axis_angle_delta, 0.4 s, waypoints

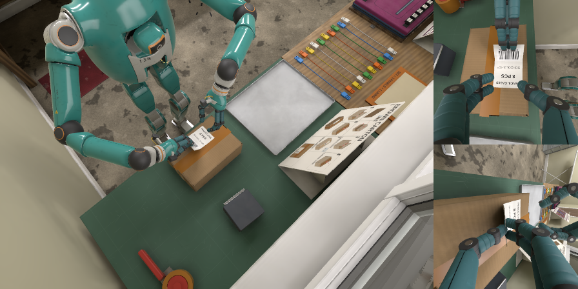R 505 -140 139, 3 76 -65, 1 65 76, 0, tips 0 -6 144, 12 5 146, -12 6 145. L 506 -37 175, 10 -56 -83, -99 2 -13, 40, tips 0 29 145, 12 -28 146, -12 -28 147. Base. Camera 886 -311 1096, -29 24 -93, 68 73 -2

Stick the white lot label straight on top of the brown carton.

right position: 0.0 -0.6 -0.8; rotation: -1.00 0.02 -0.08 0.8; thumb: 0.0 2.4 -1.5; index: 0.0 -2.1 -1.1; middle: 0.0 -2.0 -1.1
left position: 0.0 -0.6 -0.2; rotation: -0.04 -0.69 0.72 0.1; gripper: 4.0; thumb: 0.0 0.0 0.0; index: 0.0 0.0 0.0; middle: 0.0 0.0 0.0
base: 0.0 0.0 0.0
